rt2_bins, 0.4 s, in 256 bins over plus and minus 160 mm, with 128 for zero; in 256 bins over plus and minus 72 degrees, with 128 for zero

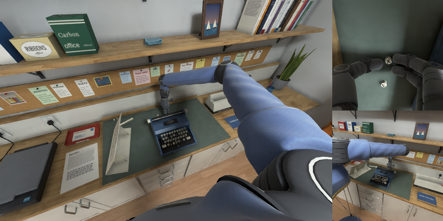R 867 -284 26, 0 0 -100, -100 -4 0, 19, tips 0 -21 159, 15 20 160, -15 20 161. Base. Head -20 45. Camera 135 -34 848, 66 -24 -71, -34 -94 0

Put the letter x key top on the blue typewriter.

0 126 130 128 128 128 128 242 128 133 128 128 124 128 128 124 127 128 128 128 128 128
